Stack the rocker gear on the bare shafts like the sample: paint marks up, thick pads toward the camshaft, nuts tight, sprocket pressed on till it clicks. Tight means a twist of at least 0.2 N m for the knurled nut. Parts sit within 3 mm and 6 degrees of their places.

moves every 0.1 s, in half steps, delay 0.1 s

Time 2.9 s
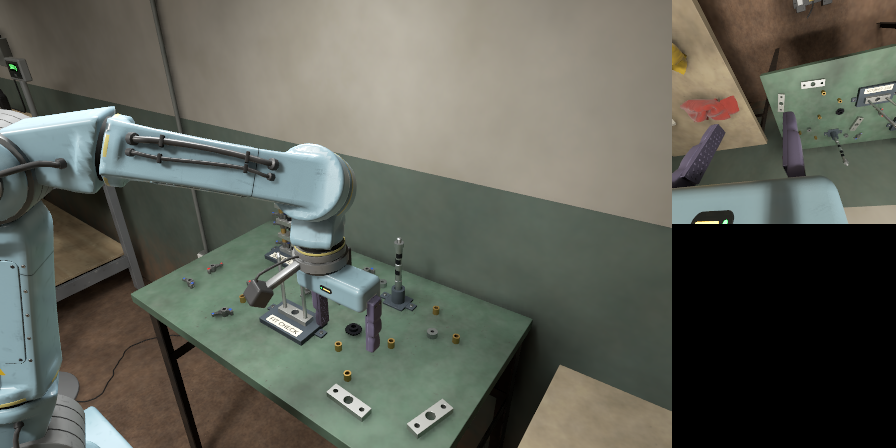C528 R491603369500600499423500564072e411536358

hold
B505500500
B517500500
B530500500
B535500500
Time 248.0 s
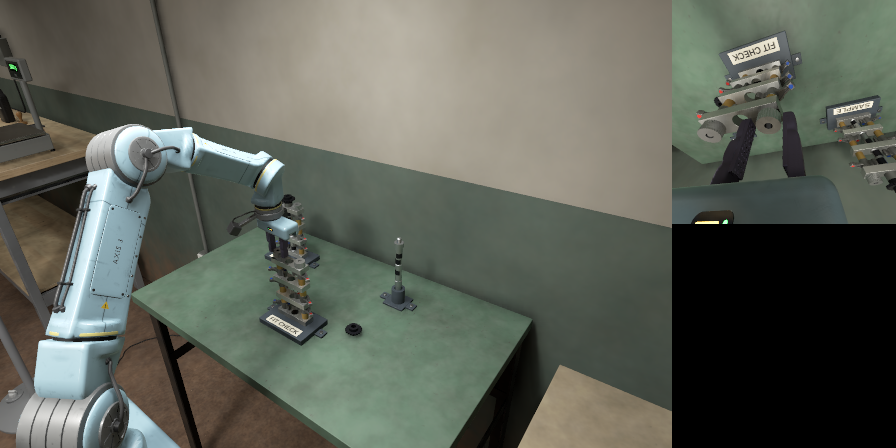C528 R455644487500600500427500568034e410559427

R504500497500514500500
R507500499500550500500e486508511
R510502502500586500500
R511502505499602502500
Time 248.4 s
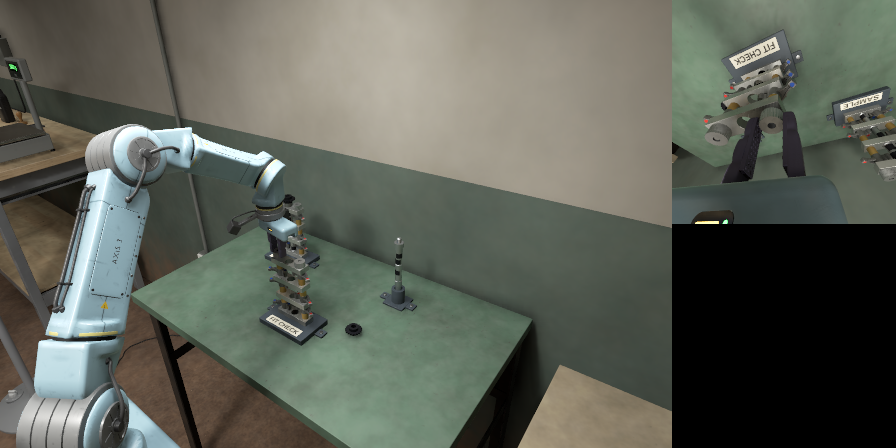C528 R456644487500600500447500585025e408561429

R511502505501606503500
R511502501501606503500
R511502501501606503500
R510502498502606501500
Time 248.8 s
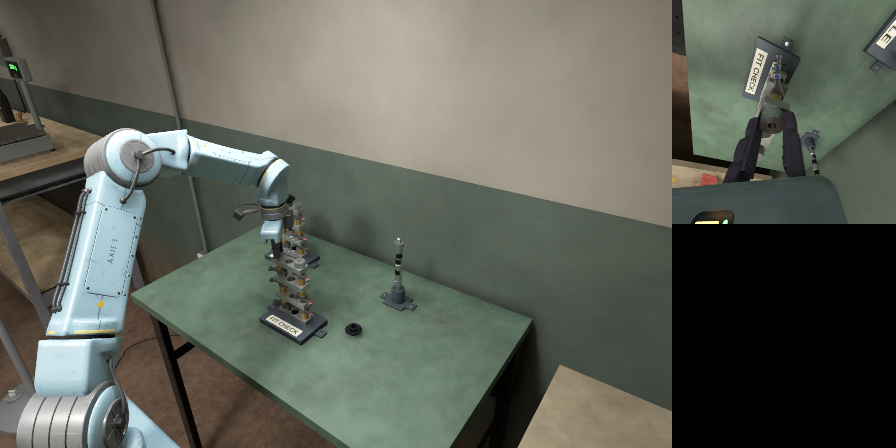C528 R458644487500600500524500597024e405564432

R509502495502606501500
R508502493501606503500
R506502492501604503500
R504502491499608502500e478514514
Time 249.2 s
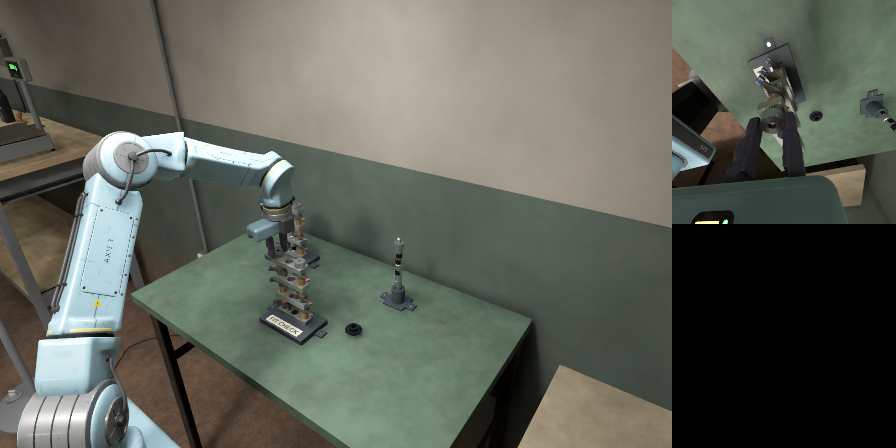C528 R460644486500600500586500550024e402566435

R502502490499608502500
R500502491501604503500
R498502490502606501500
R495502491499606502500
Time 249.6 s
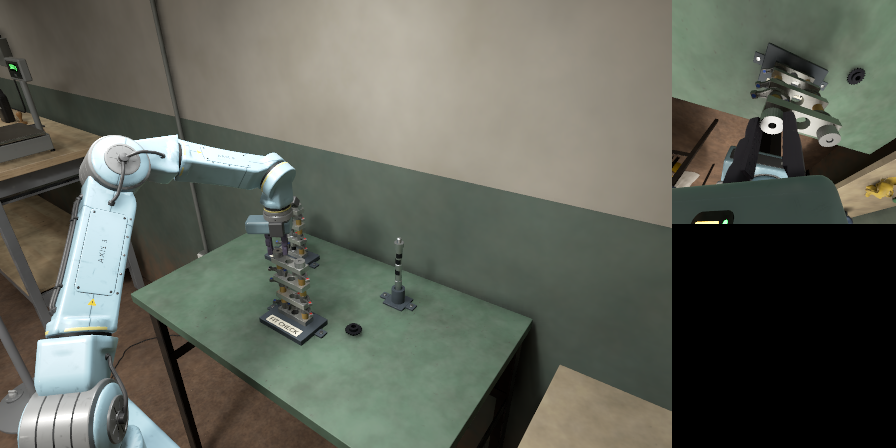C528 R460644483500600500596500473024e397568437

R494502493501604503500
R492504494501602503500e472518513
R491504496501602503500e471520515
R490502498499600502500e477514511
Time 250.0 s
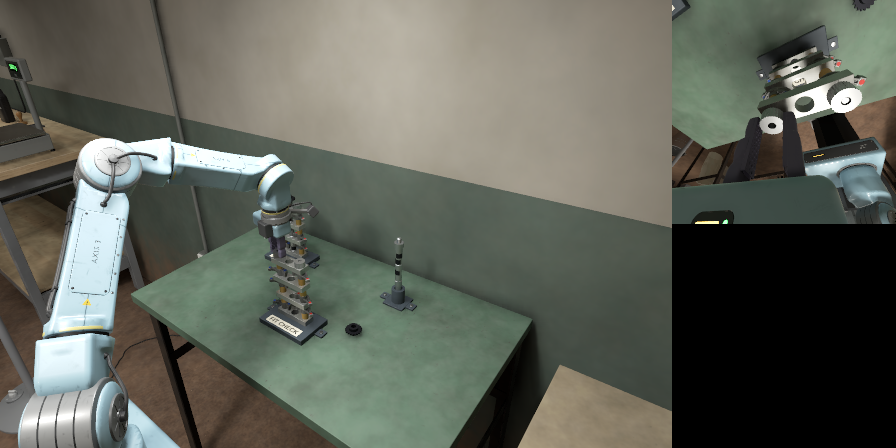C528 R459644481500600500548500412024e392571439

R489502499499600502500e481512509
R490504502502598501500
R489504504502598501500
R490504507501598503500
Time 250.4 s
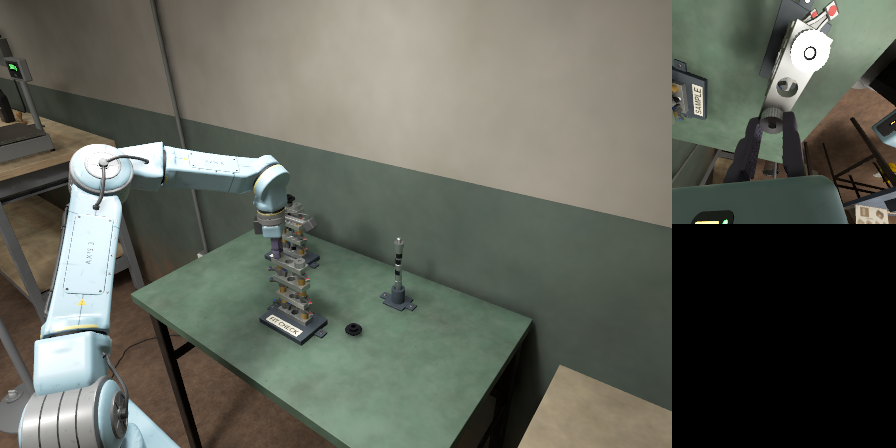C528 R457644481500600500476500403024e388573441

R492504507501596503500
R493504510499596502500
R493504510499596502500e483528518
R495504511499594502500e477544527
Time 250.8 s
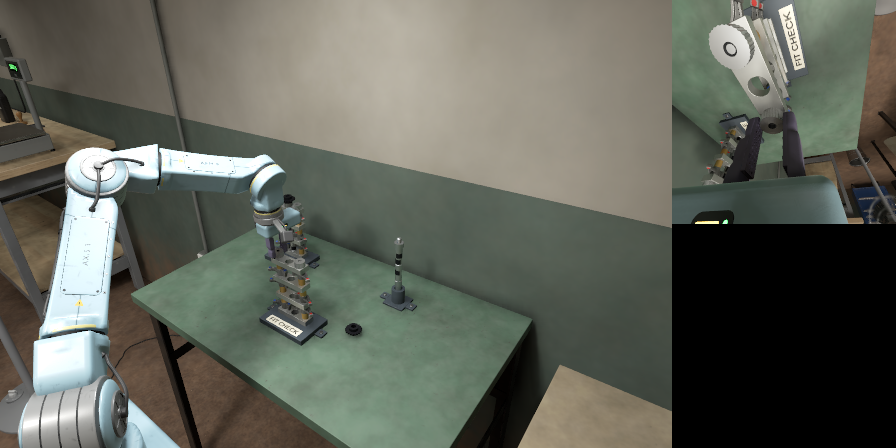C528 R455644482500600500417500445024e385576443

R497504512499594502500e485536522
R499504511499592502500e497518512
R501504512501590503500e503510508
R502504510501580503500
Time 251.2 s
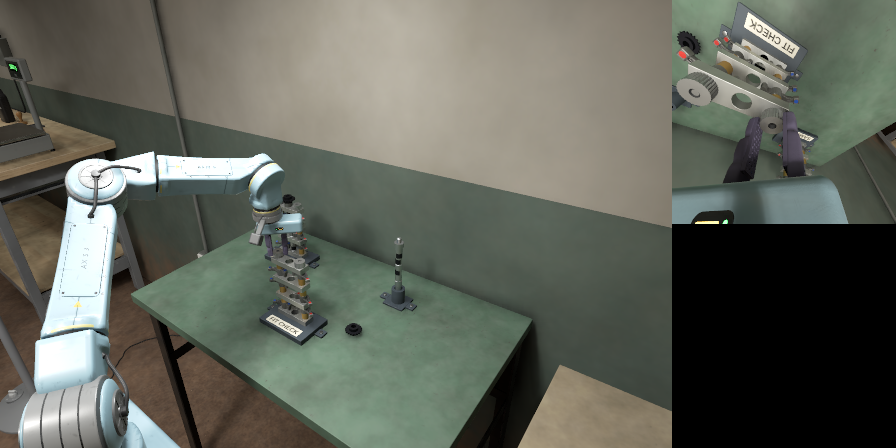C528 R454644484501600500401501513024e383582446

R501504507499546502500
hold
hold
R496504503502496501510
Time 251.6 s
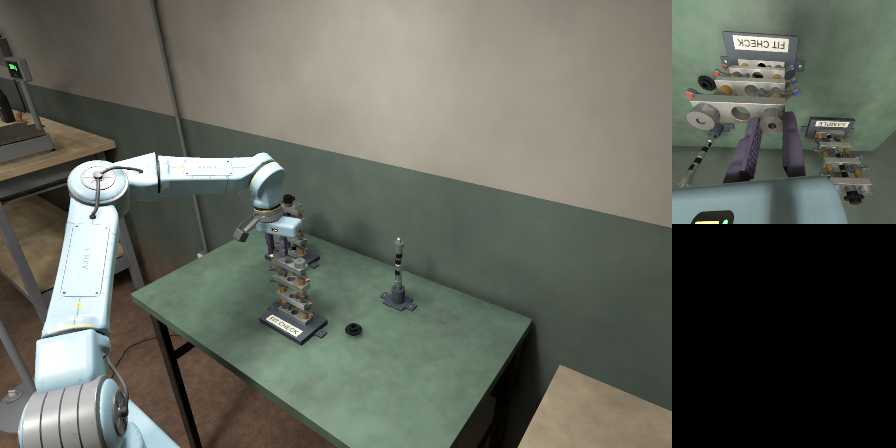C528 R455644485501600500409501541024e383582446

R495504502502486501509
R495502497500454500500
R498500490498424499500
R500500487498412499500
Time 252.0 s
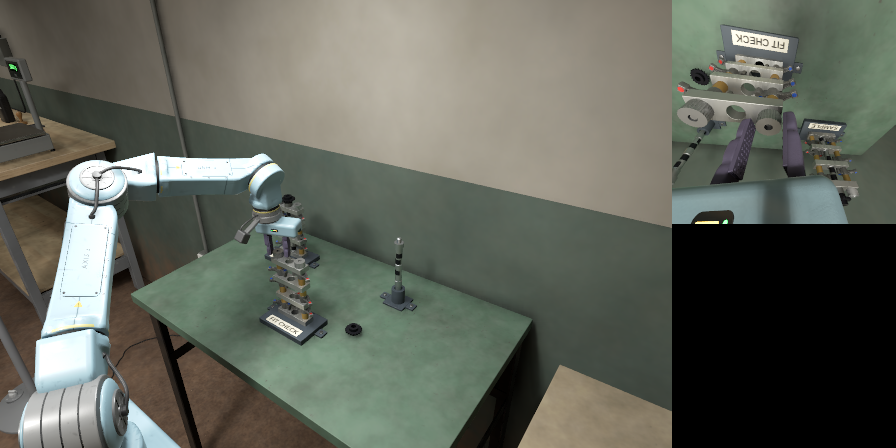C528 R454645485500600500402500518033e383581446

R501500487501408498500e512468479
R503498488501406498500e518462475
R506498487501406498500e514476484
R506500492501404498500
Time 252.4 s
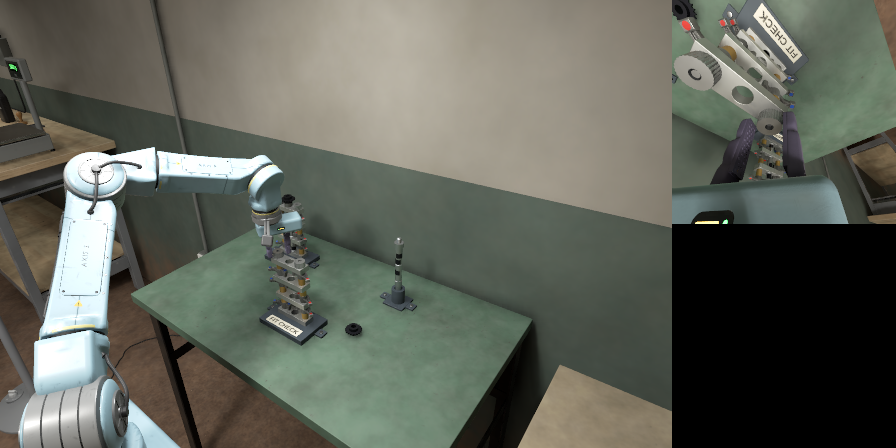C528 R454645482500600500413500451033e385575442

R511500492499404497500
R512500493499404497500
R511500494500402500500
R512500497500402500500
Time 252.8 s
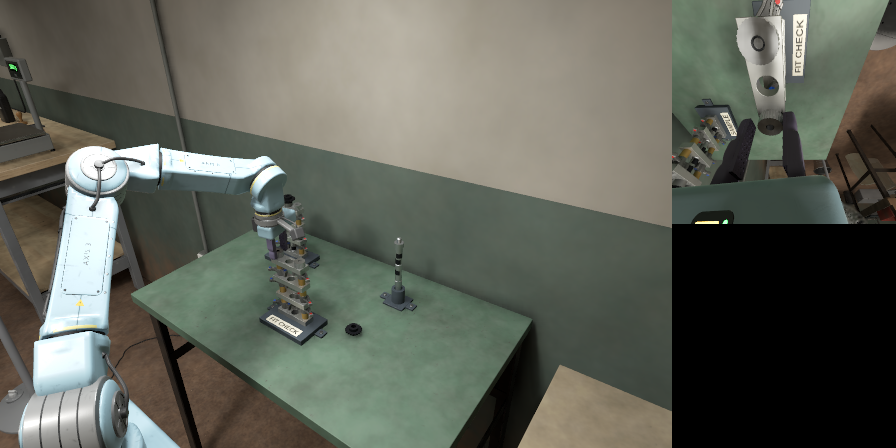C528 R456645481500600500468500405034e389572440

R515500501501400498500
R512500503501400498500
R511498505501400498500e519494498
R512500508499396497500e518496500
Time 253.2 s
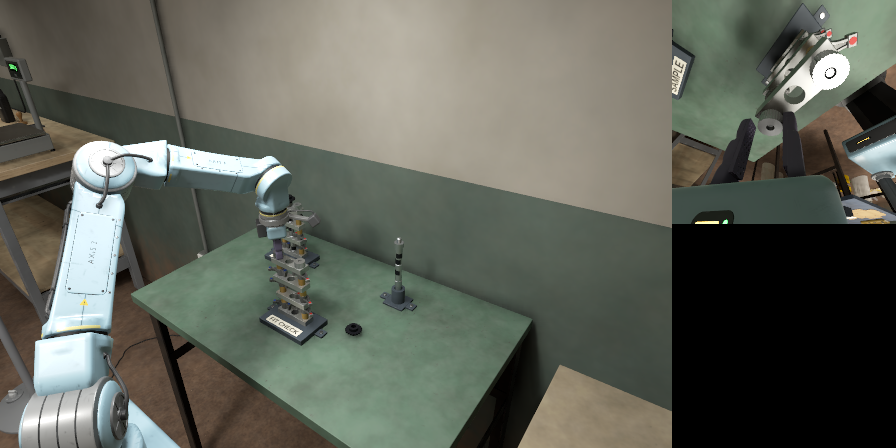C528 R459645481500600500542500409033e393570439

R509500509499396497500e521494497
R508498511500396500500e522494495
R505498513500394500500
R502502514501394498500
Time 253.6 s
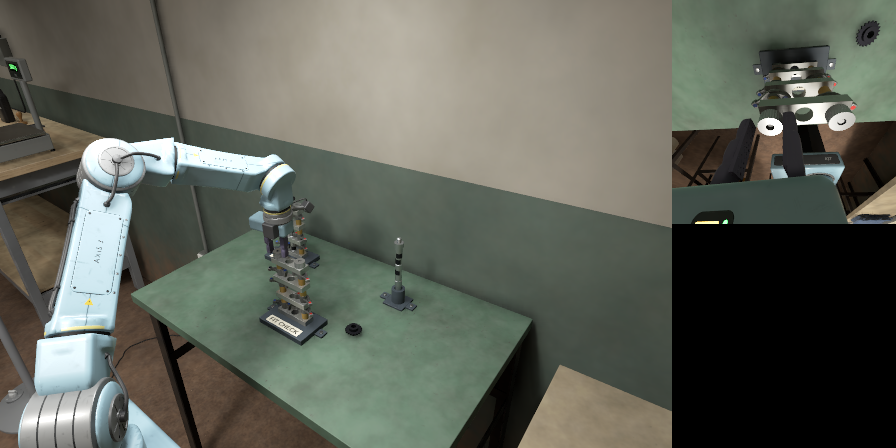C528 R461645483500600500594500466033e398569438

R500500513501394498500
R499500513499394497500
R496500514499392497500
R490500511500390500500
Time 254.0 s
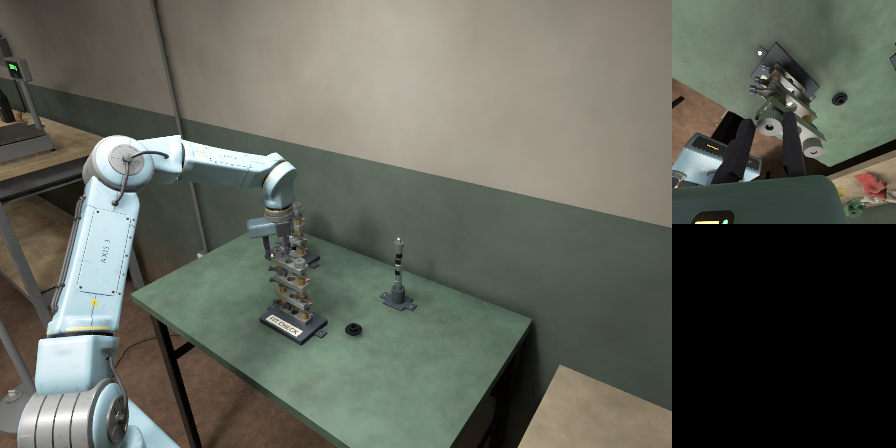C528 R461645486501600500590499545033e402567436

R489498510500390500500
R488498507501392498500
R487500505499396497500
R487500500499396497500
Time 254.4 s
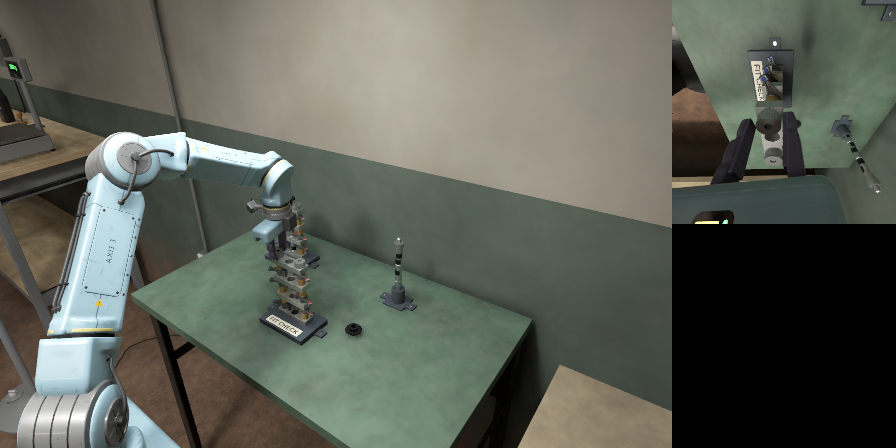C528 R458645488500600500528500596033e405564433

R487500500501394498500
R486500496501396498500
R487500494501394498500e508486484
R492498494499422497500e505490489
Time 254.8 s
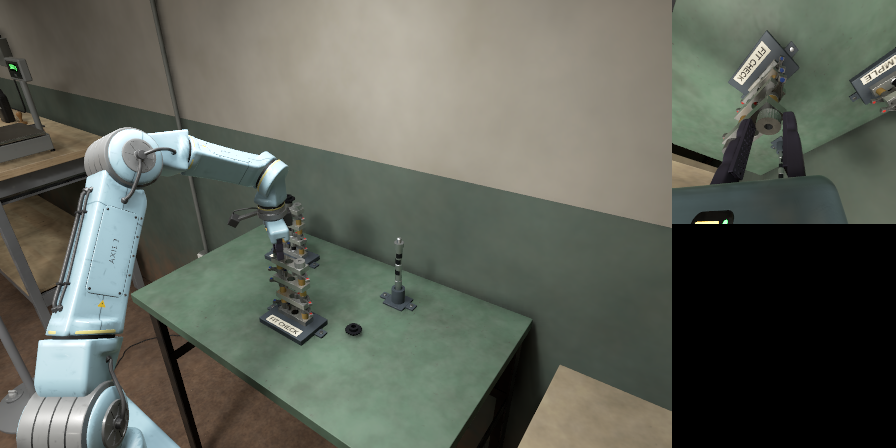C528 R456645488500600500450500587033e408561429

R495500497498466499500e503496495
R498500499500492500500
hold
R500500500500502500467
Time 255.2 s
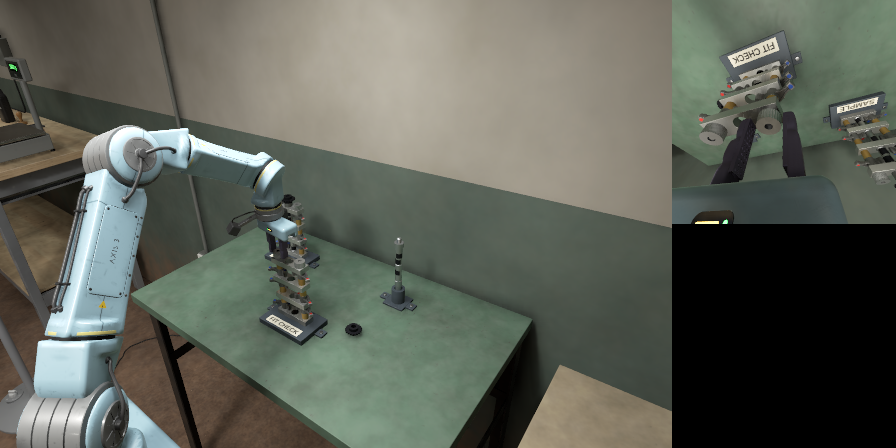C528 R455645487500600500430500571033e408560428

R501500498500504500500
R504500497500506500500
R504500500501532503500
R506500505499574502500
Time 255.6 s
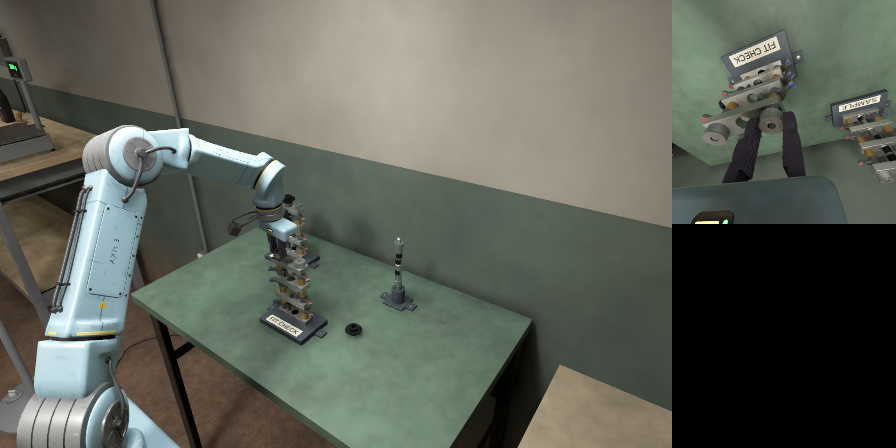C528 R455645487500600500434500575025e408560429

R508500506499598502500
R509500504501604503500
R510500502501604503500
R511500501502604501500
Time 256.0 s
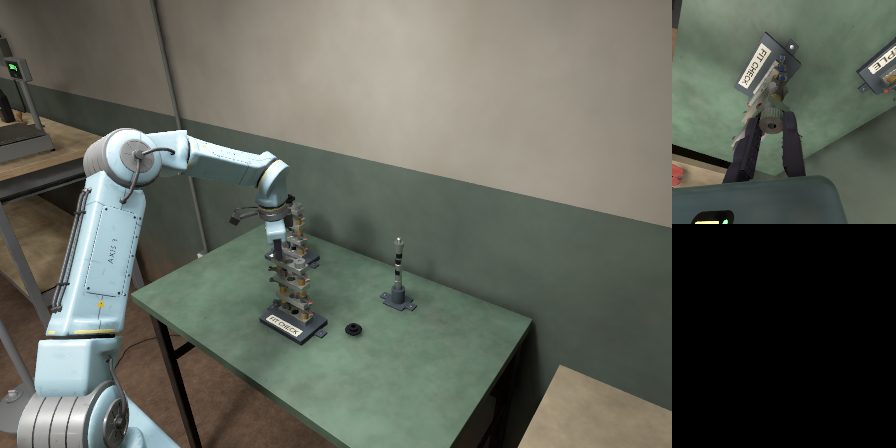C528 R457645487500600500500500600025e405563432

R510500498502606501500
R509500495501606503500
R507502494501606503500e482514516
R505502494501606503500e480514515
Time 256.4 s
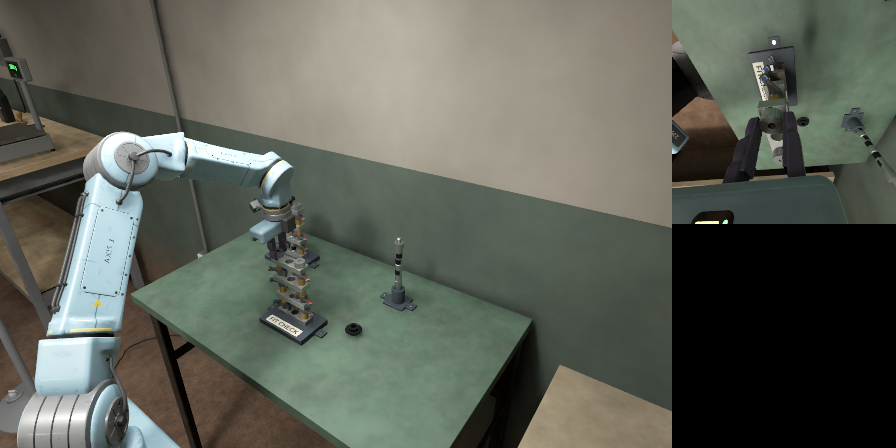C528 R460645486500600500572500570025e402566435

R504502491500606500500
R502502490500606500500
R500502491501604503500
R498502490501606503500
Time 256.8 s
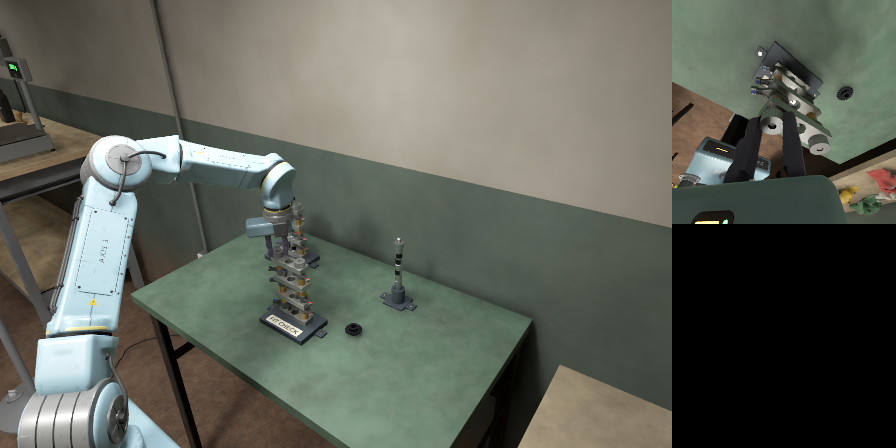C528 R460645484500600500600500497024e398568437

R495502491499606502500e478514510
R494502493499604502500e474520514
R492502494501600503500e476516513
R491502496501602503500
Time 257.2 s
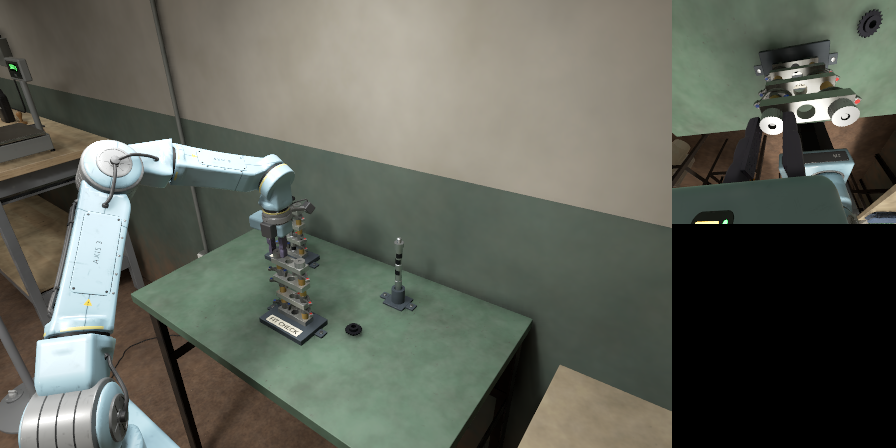C528 R459645482500600500568500427024e393571440

R490502498501600503500
R489502499501598503500
R488502501502600501500
R489502504502602501500
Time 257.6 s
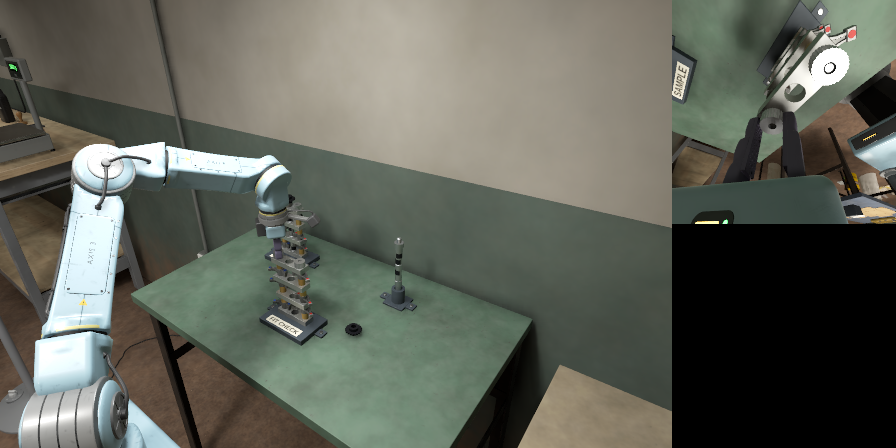C528 R457645481500600500500500400024e389573441

R490502507501600503500
R490502507501596503500e487516509
R491502509501596503500
R493502510499596502500
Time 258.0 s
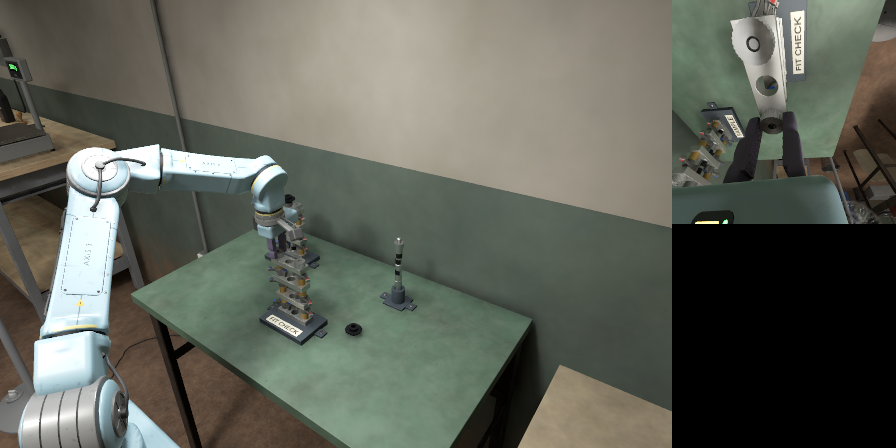C528 R455645482500600500431500427024e386576442

R495502511499596502500
R497502512499596502500
R499502513499594502500e494518513
R500504513501596503500e494524517
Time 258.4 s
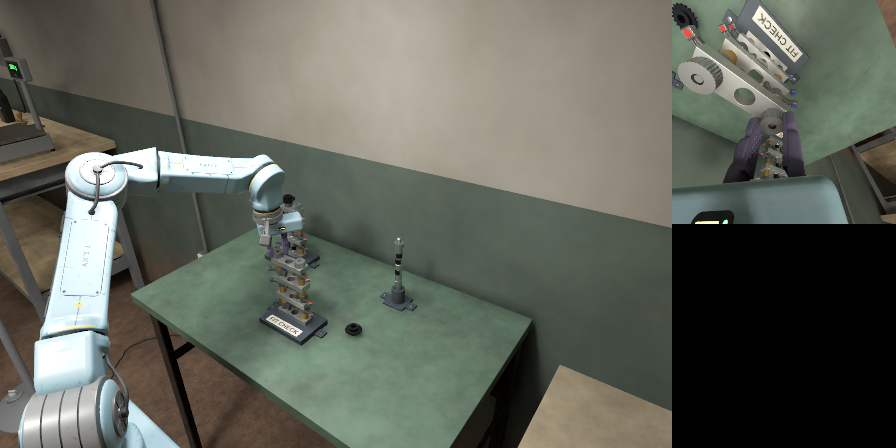C528 R454645484500600500400500491024e384578444

R501504512501588503500e499520513
R501504507499552502500
hold
hold
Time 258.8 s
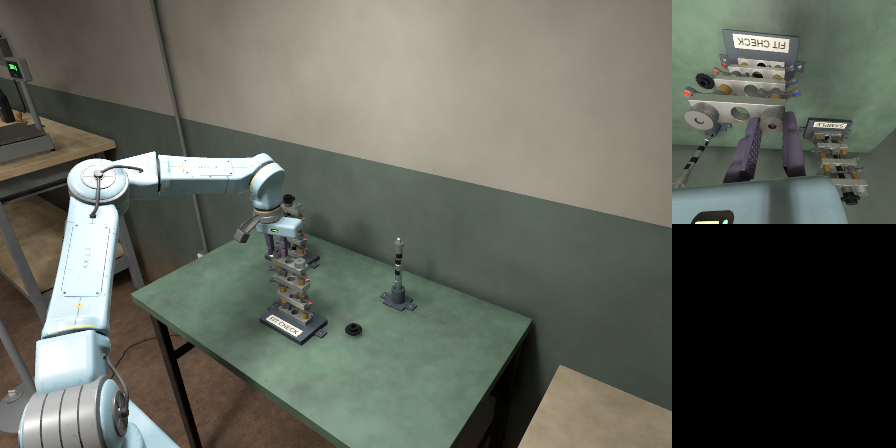C528 R454645485500600500409500541024e384581446

R501504503502498501510
R498504504502496501509
R495502502500488500500
R495500496500456500500
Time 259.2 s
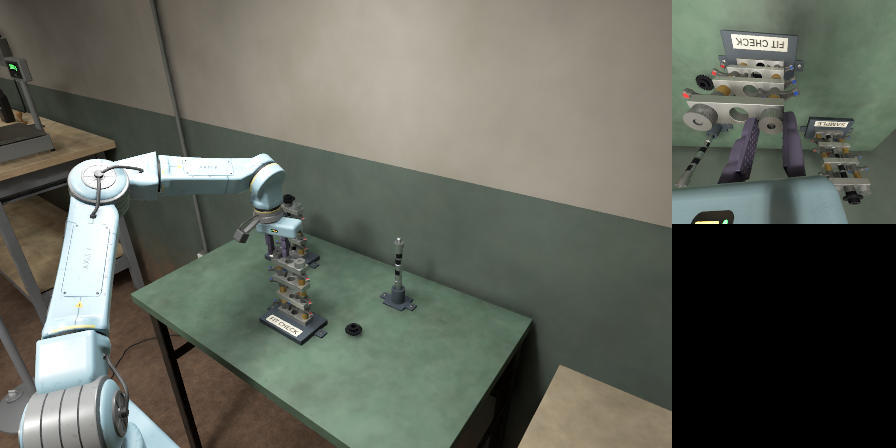C528 R454645486500600500408500539034e384581445

R496500489500424500500e514466480
R500500487498408499500e519458474
R501498487501406498500e511472481
R502500490501406498500
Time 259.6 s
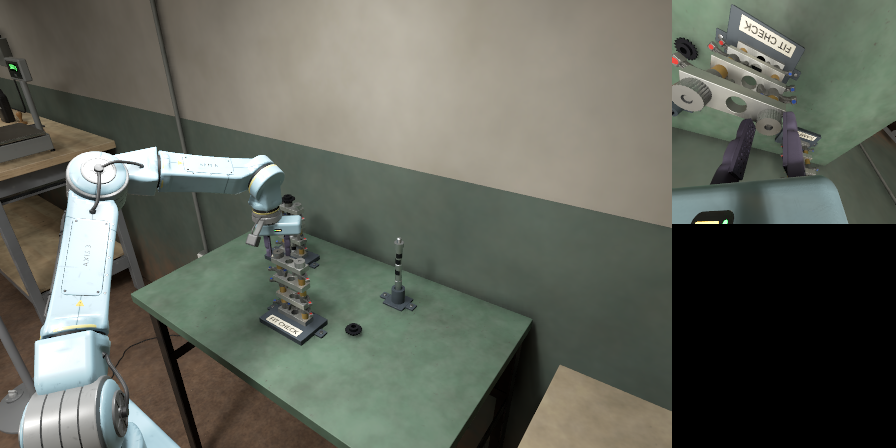C528 R454645484500600500402500483034e386575441

R508500488501408498500
R510498489501408498500
R509500491499406497500
R510500493501404498500
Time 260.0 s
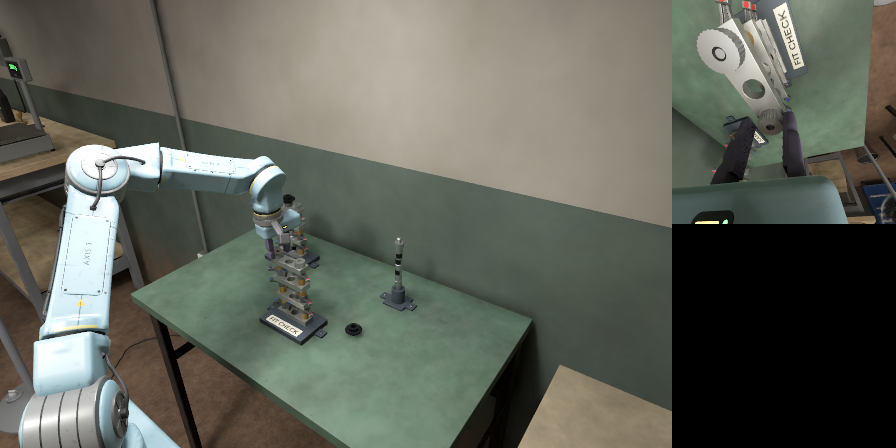C528 R455645481500600500436500423034e389571439

R513500495501402498500
R514500498501402498500
R511500501501402498500
R513498501501400498500
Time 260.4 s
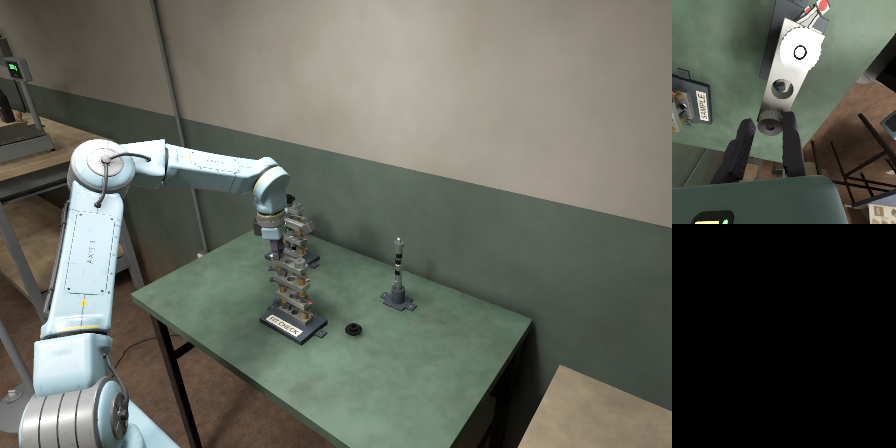C528 R458645481500600500505500400034e393568437

R514498504499398497500
R512500508499398497500e521496499
R510500511500394500500e521496499
R507500512500392500500e524494496
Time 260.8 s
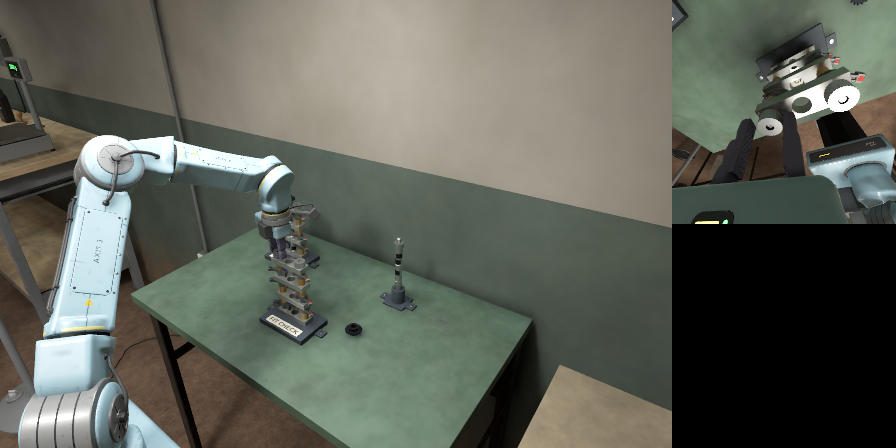C528 R460645482500600500574500433034e398567436

R506500511501394498500
R500500513501394498500
R499498515499394497500
R499500513499394497500
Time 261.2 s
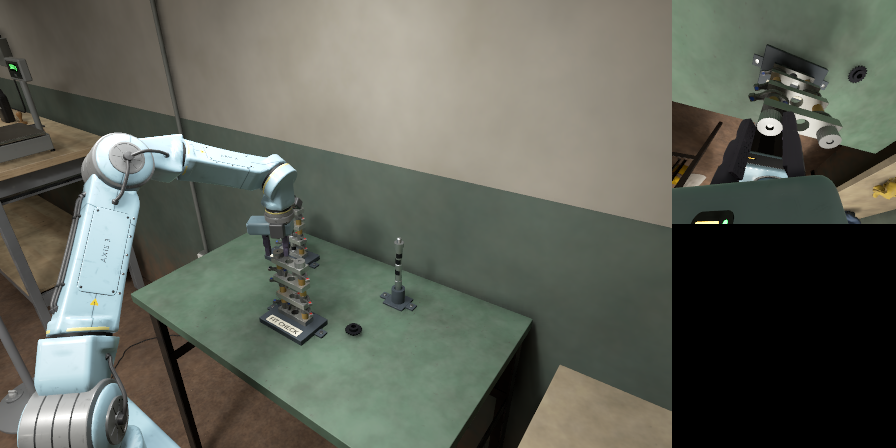C528 R461645485500600500600500508034e403565435

R494500513500394500500
R492500512500394500500
R489500510501394498500
R488498507501392498500
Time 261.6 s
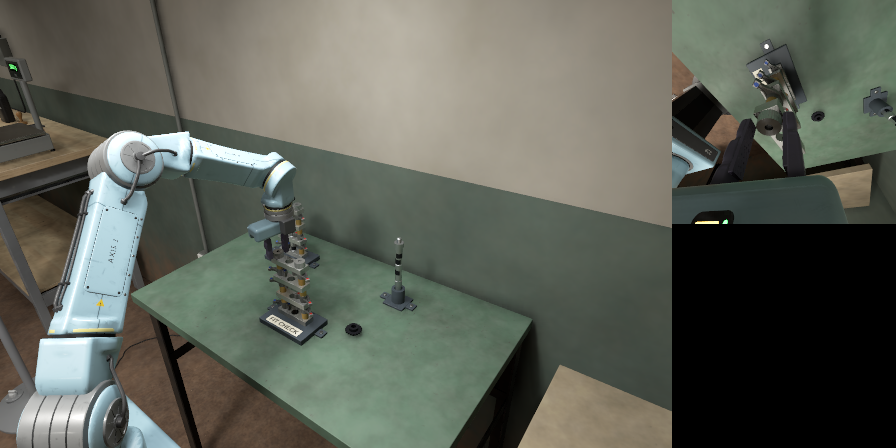C528 R460645487500600500564500577034e407563432

R487498505499392497500
R487500500501394498500
R485500499501394498500
R486500496499394497500
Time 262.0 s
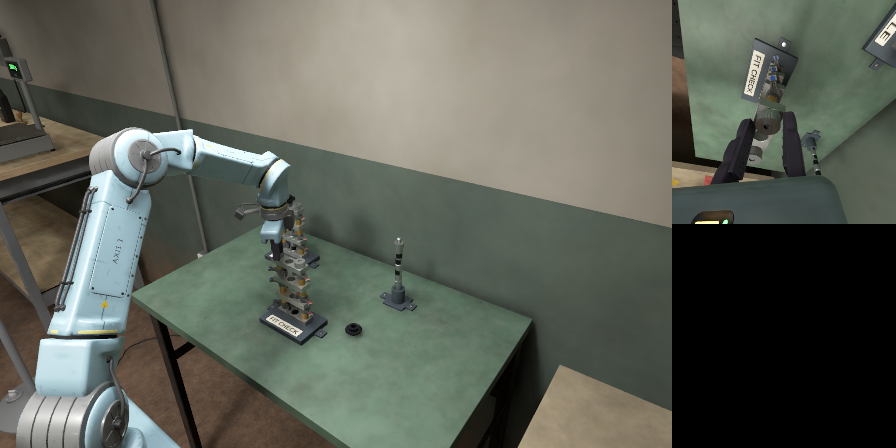C528 R457645488500600500487500599034e410561429

R487500494499394497500
R490500493501408498500
R495500496500446500500
hold
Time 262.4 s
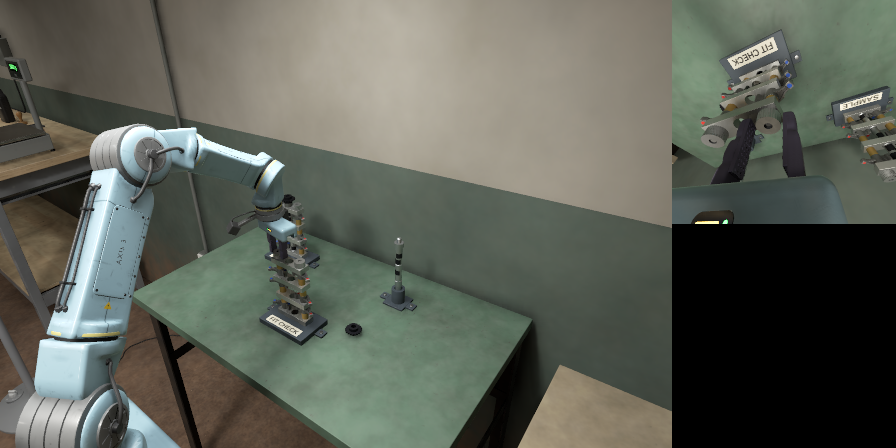C528 R455645487500600500425500566034e413558426

hold
R502500496500504500467
R504500495500514500500
R507500499500550500500
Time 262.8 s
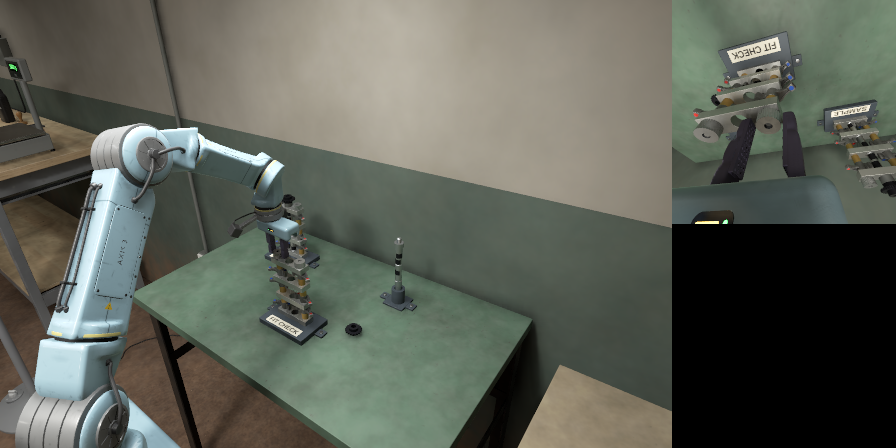C528 R455645487500600500425500566029e413558425

R508500506500588500500
R509500504501604503500
R510500502501606503500
R511500501499606502500
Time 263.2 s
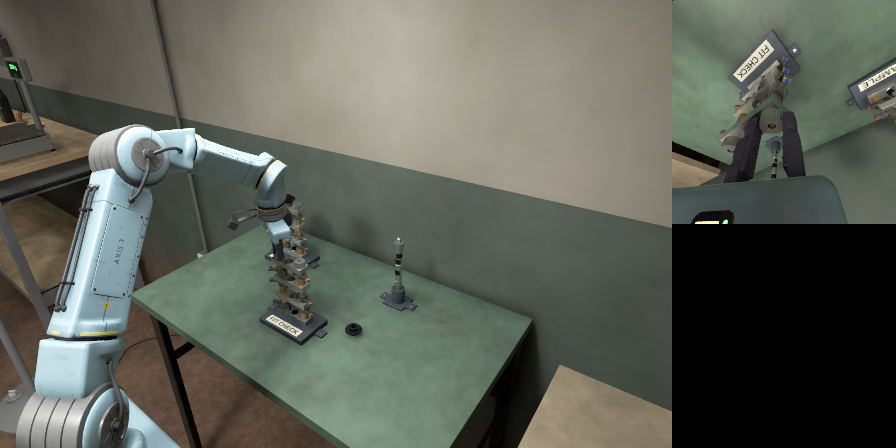C528 R457645487500600500480500598025e410560429

R512500499499608502500e478516518
R511502496501608503500
R509502495501606503500
R508502493499606502500
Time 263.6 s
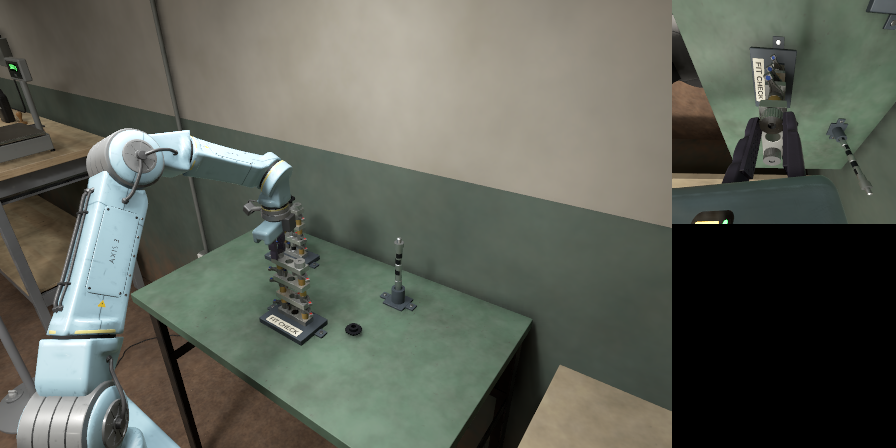C528 R459645487500600500558500582025e406563432

R506502492499606502500
R504502491499608502500
R502502490501608503500
R500502491501606503500
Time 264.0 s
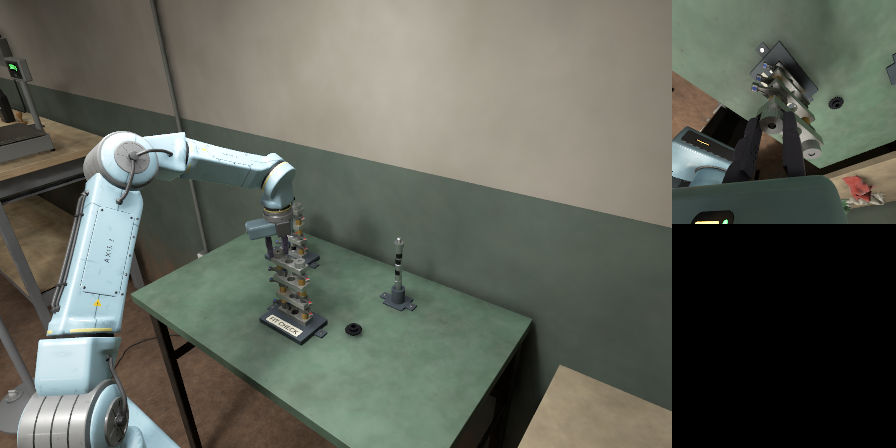C528 R460645485500600500599500515025e402565434

R498502490499606502500
R495502491499608502500
R493502492502606501500
R492502494502602501500e469516514
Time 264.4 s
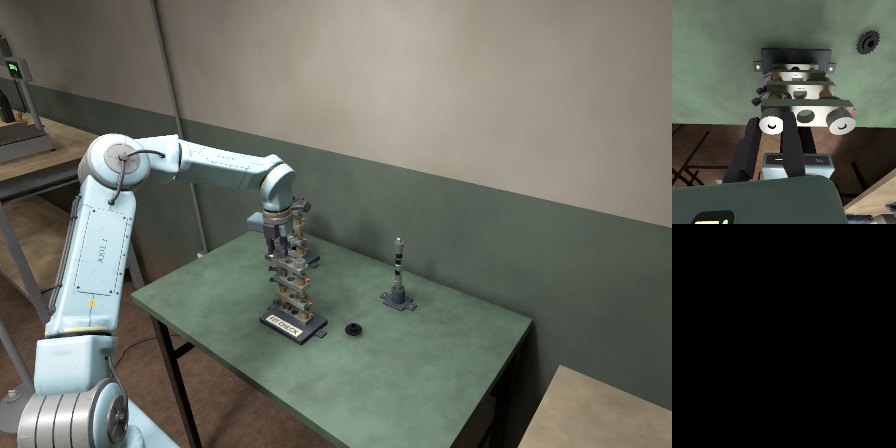C528 R460645482500600500579500439025e397567436

R491502496501602503500e467522518
R490502498501602503500
R489502499501602503500
R488502501501600503500
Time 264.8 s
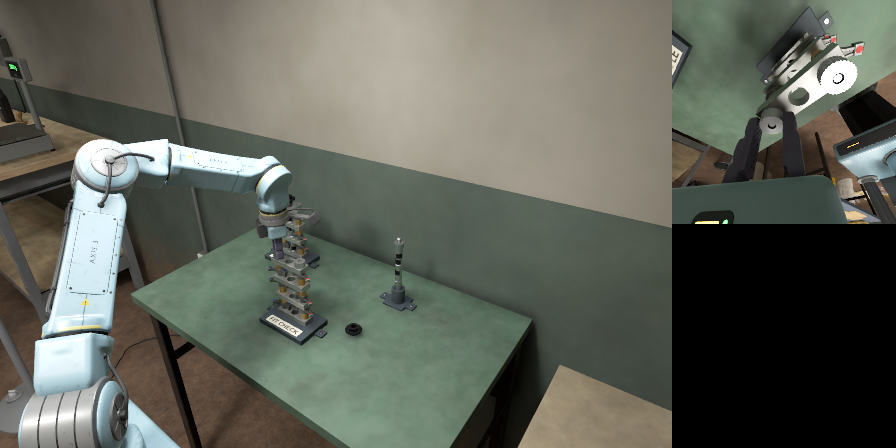C528 R458645481500600500514500401025e391570439

R489502504501598503500
R490502507500596500500
R492502507500598500500
R492502507501598503500
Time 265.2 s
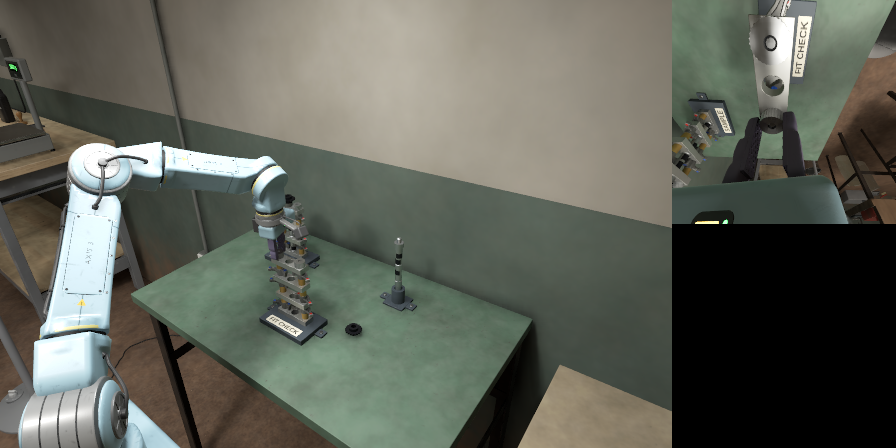C528 R456645482501600500443500418025e388573440

R493502510501596503500
R495502511499596502500e490520513
R498504510499594502500e491524515
R499504511499592502500e487534523
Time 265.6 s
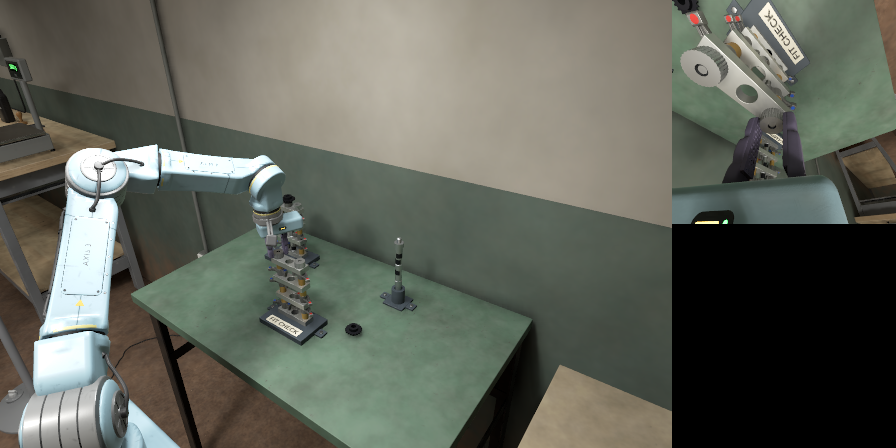C528 R454645483500600500403500478025e385576443

R501504512499592502500e488538525
R502504510499580502500e495526515
R502504505501546503500e501510507
hold
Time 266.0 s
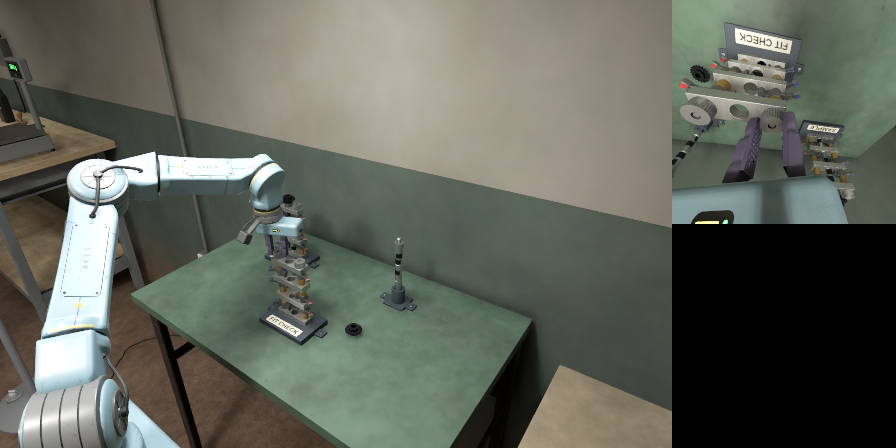C528 R454645485501600500408501538025e384582446

R500504500500502500500
hold
hold
R497504501500496500510
